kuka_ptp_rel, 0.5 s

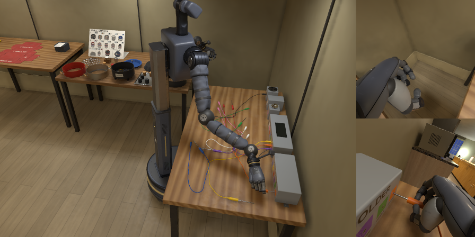R joints -9 37 49 54 -30 -44 97, 178 -880 880, 12 -48 -87, -47 -80 38, 1, tips 15 35 105, 19 57 108, 7 45 63, -10 43 56, -22 42 51. L joints -11 35 17 128 35 -78 42, 439 351 1024, 14 -31 -94, -91 -42 0, 12, tips 17 -27 107, 17 -66 108, 6 -44 74, -10 -40 66, -21 -39 60. Torso joints 831. Base. Camera -514 -1591 2032, 25 76 -60, 95 -32 -1

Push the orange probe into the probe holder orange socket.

R: PTP_REL {A1 6.86, A2 3.29, A3 -3.43, A4 -7.78, A5 -2.98, A6 1.51, A7 1.59}
R: GRIP(0.0)
R: SET_thumb({thumb_x 2.0, thumb_y 9.5, thumb_z -8.5})
R: SET_index({index_x 3.0, index_y -8.0, index_z -7.7})
L: PTP_REL {A1 -0.38, A2 0.06, A3 0.53, A4 -0.05, A5 0.42, A6 0.22, A7 -0.28}
SET_base({forward 0.1, left 0.0, turn_left 0.06})
